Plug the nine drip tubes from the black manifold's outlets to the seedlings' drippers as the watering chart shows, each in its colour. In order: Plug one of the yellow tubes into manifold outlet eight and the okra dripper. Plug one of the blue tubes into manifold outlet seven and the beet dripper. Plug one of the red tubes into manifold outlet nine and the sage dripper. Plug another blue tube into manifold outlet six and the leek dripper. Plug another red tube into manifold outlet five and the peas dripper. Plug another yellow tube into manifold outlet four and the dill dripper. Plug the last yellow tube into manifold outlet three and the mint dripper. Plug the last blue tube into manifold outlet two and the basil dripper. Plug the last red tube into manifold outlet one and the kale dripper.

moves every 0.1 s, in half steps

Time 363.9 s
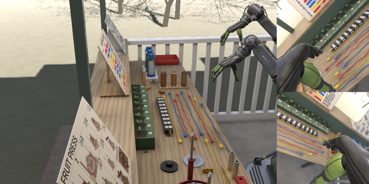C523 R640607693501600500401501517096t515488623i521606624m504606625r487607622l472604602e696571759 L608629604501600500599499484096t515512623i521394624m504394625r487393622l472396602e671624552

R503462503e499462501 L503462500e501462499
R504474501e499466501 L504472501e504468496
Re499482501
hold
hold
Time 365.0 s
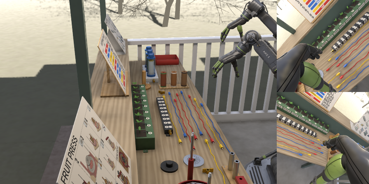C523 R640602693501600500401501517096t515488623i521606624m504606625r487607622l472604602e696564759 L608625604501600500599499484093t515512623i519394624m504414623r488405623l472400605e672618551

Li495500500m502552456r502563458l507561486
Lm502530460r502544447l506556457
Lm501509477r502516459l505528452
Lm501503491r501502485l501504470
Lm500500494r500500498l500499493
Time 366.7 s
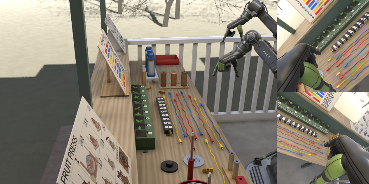C523 R640602693501600500401501517071t515488623i516605624m506544576r490540570l478537568e696564759 L608625604501600500599499484072t515512623i515395624m506456574r490460566l479461560e672618551

Rm500500498r500501497
hold
Rr500500499l501500498
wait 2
B502499501
B508494504
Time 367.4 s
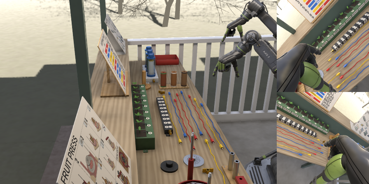C523 R640602693501600500401501516072t515488623i516605624m506544575r490540566l479539559e696564759 L608625604501600500599499484072t515512623i515395624m506456574r490460566l479461560e671618551

B517488508
B527482512
B535476516
B542471519
B548468521
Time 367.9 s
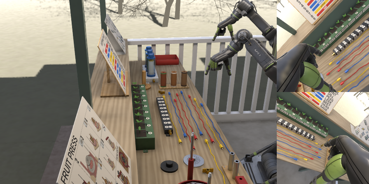C523 R625602701501600500401501512072t515488623i516605624m506544575r490540566l479539559e677565770 L597624610501600500599499489072t515512623i515395624m506456574r490460566l479461560e663618561

B552466523
B554465525
B554464525
B553464524
B550466523
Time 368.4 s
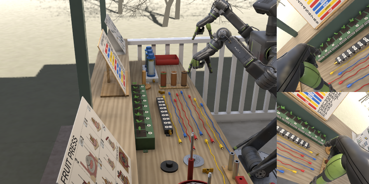C523 R595603713501600500400501502072t515488623i516605624m506544575r490540566l479539559e641564787 L576625620501600500600499498072t515512623i515395624m506456574r490460566l479461560e647618577

B547469521
B541473519
B534478516
B526483512
B516488507
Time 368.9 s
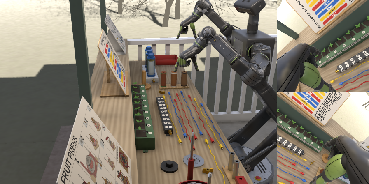C523 R575603720501600500400501496072t515488623i516605624m506544575r490540566l479539559e615564796 L561625626501600500600499505072t515512623i515395624m506456574r490460566l479461560e635618588

B507494503
hold
hold
hold
hold
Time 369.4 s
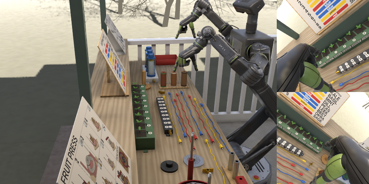C523 R573602721501600500400501495072t515488623i516605624m506544575r490540566l479539559e613564797 L560624627501600500600499505072t515512623i515395624m506456574r490460566l479461560e633618589

hold
hold
hold
hold
hold
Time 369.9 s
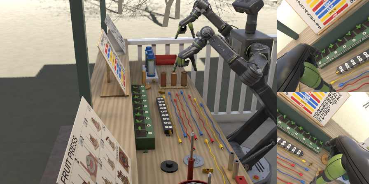C523 R572602721501600500400501495072t515488623i516605624m506544575r490540566l479539559e612564798 L559625627501600500600499505072t515512623i515395624m506456574r490460566l479461560e633618589

hold
hold
hold
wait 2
R503498503
hold
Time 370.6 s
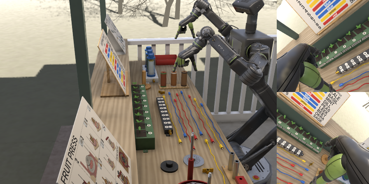C523 R572602721501600500400501495072t515488623i516605624m506544575r490540566l479539559e612564798 L559625627501600500600499505072t515512623i515395624m506456574r490460566l479461560e633618589

hold
hold
R496526504503500500500t500503501i499497501 L500518494494500500500t500497501i500506501
R487556507508500500500t500512501i499489501 L496542484489500500500t500488501i500517498
R479582507513500502500i500489501 L493564476484500498500i500517497
R474596508516500502500t500512500i500487498 L492576469483500500500t500488500i500515490
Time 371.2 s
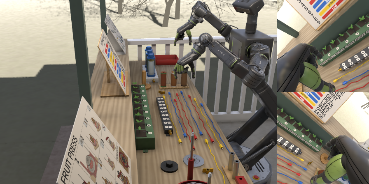C523 R568616722500600508400501495055t515499624i515594625m506544575r490540566l479539559e609568797 L558636622502600491600499505052t515501624i515412622m506456574r490460566l479461560e636621588

R474604511516500502500t500509496i500488490e471530484 L492580466480500500500t500491496i501513485
R474606511516500502500t500511490i501486483e471530481 L493580467479500501500t500489490i501511487
R474604511516500502500t500512483i501489485e468534475 L493580470479500501500t500488483i501510492
R473604509516500502500t500509486i501490492e465540473 L492580469480500500500t501490485i501509498
R472606511516500502500t501511491i501490498e465544470 L493582467480500500500t501489491i501505500
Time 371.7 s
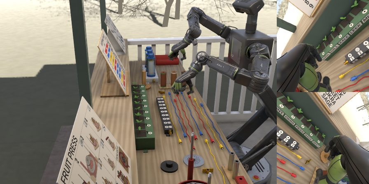C523 R561646725500597523400501495029t516515608i516575608m506544575r490540566l479539559e600577791 L556658612502596473600499506026t516484608i517429607m506456574r490460566l479461560e641627586

R473606509514500503500t501511497e467546466 L493582467480500500500t501490497i501505500
R473604509514500503500t502510499i501494500e467552463 L492580469480500500500t501492500i500501500
R474604511516500502500t500502499i500498499e470552460 L492580469479500501500t500497499i501506498m500500499r500500499l500500499
R474604511516500502500t500504498i501492497m500500498r500500498l500501498 L491582467479500501500t500501500i500502500m500501500r500499500l500499500
R473604509517500503500t500498500i500498500m500500499r500501500l500501500 L491582467479500498500t500498500r500499500
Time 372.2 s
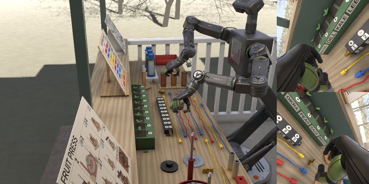C523 R554673728499593536400501495016t517525606i517567607m506543574r490540566l479539559e591591780 L553679602503590456600500505016t517476606i518434607m506456574r490460566l479461559e643633587

R470604509520500503500t501502501m500500501r500500501l500500501e474592461 L492580469475500500500m500500501r500500501
R467600509521500502500t500502500i500498500m500500501r500500501l500500501e479612470 L492576472470500501500t501496500
R463590508525498503500t501510497i502491496m500500498r500500498l500500498e486610466 L490568476466500499500t500493497i501508497m500499498r500500498l500500499
R463576508530498505500t500502499i500498499m500501500r500500499l500500499e496600456 L489560480466500499500t500499500i500501500m500499500r500500499l500501500e483522517
R469554505527500502500t500499501i499504502m500500501r500500501l500500501e504580458 L492544483472500500500t500496499i500504499m500500499r500500499l501500499e476528524
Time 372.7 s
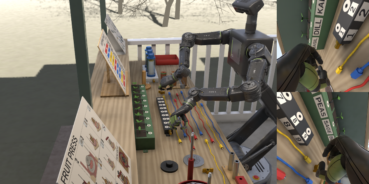C523 R543700731497581558400501494006t518531605i518561606m506544573r490540565l478539558e587618770 L550701593503572431600500505009t517471606i518437607m506456573r490460565l478461559e638641592

R479536504521500502500i499507503e506560466 L495528489477498500500t500502501i499496501m500500501r500500501l501500501e483528522
R490516504511500503500t500498501r500500501e505532482 L499514496
Ri500501500 L501502501496500501500m500500501
L503496503i500499501
hold
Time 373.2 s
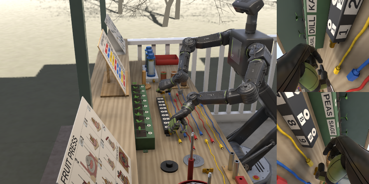C523 R541704731496577564400500494012t517528606i518566608m506543574r490540566l478539560e588626765 L549703591504567426600500506012t517472606i517434608m506456574r490459566l479461560e636645595

hold
hold
L501496501
R501498504 L501494501
hold
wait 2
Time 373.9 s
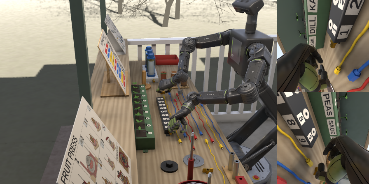C523 R541704731496577564400500494012t517528606i518566608m506543574r490540566l478539560e588626766 L549703591504567426600500506012t517472606i518434608m506456574r490459566l479461560e636645595

R504512507 L506510497
R507526513500498500500e504530507 L509526492
R510540519e508544517 L511538489500500497500
R508546520500498500500e508540511 L513542490
R507542516e507530502 L510538493
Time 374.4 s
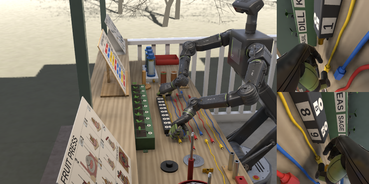C523 R542713735496576564400500493012t517528606i518566608m506543574r490540566l478539560e589633768 L551712589505567426600499506012t517472606i518434608m506456574r490459566l479461560e637648595

R504528507e504518493 L506526497
R503518503 L503518500
R501512501 L501510501
L503510503
Rt501504501i501496501 Lt501496501i501505501
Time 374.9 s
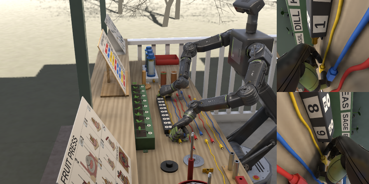C523 R543716735495576564400499493011t517528606i517566607m506543574r490540566l478539560e590636768 L552715588505567426600500506012t517472606i517434607m506456574r490459566l479461560e636649596

hold
hold
Rt501503500i500495500 Lt501497500i501505500
Li501505500
Rt501498500 Lt501501500i501506500
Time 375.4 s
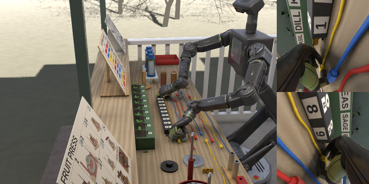C523 R542716735495577564400499493005t516533606i518563607m506543574r490540566l478539560e590636768 L551715588504567426600501506006t517467606i518437608m506456574r490459566l479461560e636649596

Rt501496500i501495500 L507510502t501504500
Li501506500
hold
Rt501502500i501498500l501500499 Lt500499500i500502499
Rt502511496i502490495m500500497r500500497l501500498 Lt501491497i502509495m500500499r500500498l500500498
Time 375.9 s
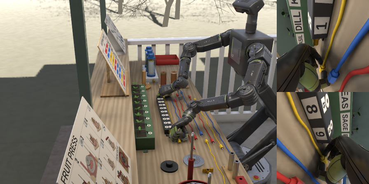C523 R542716735495577564400499493007t517530605i518561607m506543574r490540566l479539560e590636768 L551715588504567426600501506008t517470606i518439608m506456574r490459566l479461560e636649596

Rt502519491i503483490l501500497 Lt502483492i504516490m500500497r500500497
Rt503520490i504481489m500500497r500500497 Lt503479489i505520487l500500497
Ri503482490m500500497r500500497l501500497 Lm500500497r500500497l501500497
Rm500500497r500500497 Li504518490m500500497r500500497
Ri504481490m500500497r500500497l500500498 Lm500500497l501500498
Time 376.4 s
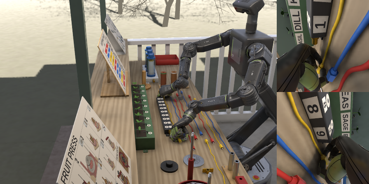C523 R542716735495577564400499493001t518535605i519559606m506543569r490540561l479539555e590636768 L551715588504567426600500506001t518465605i518441606m506456569r490460562l479460556e636649596

Rm500500497r500500497l500500498 Lm500500497r500500497l500500498
L504508501
R506500500m500500497r500501497l500501498 L504498501i504519488m500500497r500500497l500500498
R507482499 L504482504
R506464497t502517490i504481488m500500497l500501498 L503464506m500500497r500499498l500499498
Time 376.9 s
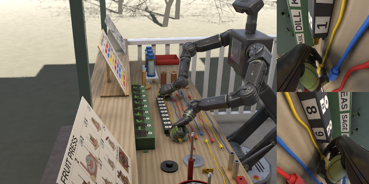C523 R543714735496577564400500493001t519535605i518558607m506543565r490541558l479540553e590635768 L551713589505567426600499506001t519465605i519442607m506456565r491460558l479460553e637649596

R504454499t501516490i504483489m500501498r500501498 L503450506t501486492i503516490m500500497r500499498l500499498
R506464500t500512493i503487492m500501498l500501498 L503460506t500491495i502512493l500499498
R503482500t500507496i502491495m500501498 L503480503t499494497i501509495m500499498r499499498
Rt500506497i502492496m500501498r499501499l500501499 Ll500499499
Rm500501499 Lt500494497r499498499
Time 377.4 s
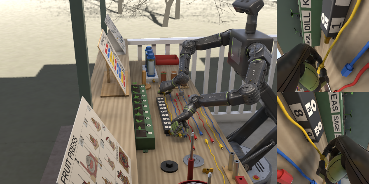C523 R543708734495577564400500493002t518534606i519558607m506545562r490542556l478542551e589631770 L552707589505567426600499506002t518465605i518442607m506455562r490458556l478459551e638646594

R501498501r499502500
hold
hold
R499482504494500500500 L498478507513500502500
R496464507486502500500 L493458513525500503500
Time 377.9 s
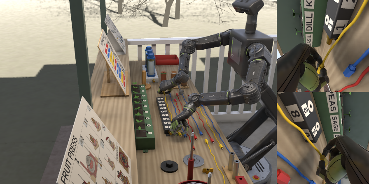C523 R542706734496578562400500493003t518534606i519558607m506545562r490543556l478542551e589631771 L551704590505572430600500506002t518465605i518442607m506455562r490457556l478458551e638645593

R493448510477504500500e498464547 L488438517537500503500t500492496i502510494
R491438511472504500500e499458554 L487430521542498504500t500494497i502509495
R490434513469506500500e503460558 L485426525545496506500t500493496i502510494
R491436514467508501500 L487432527545492506500t500493497i502509495e503470489
R493440513467510501500 L487438527544488508500t500494497e499474493
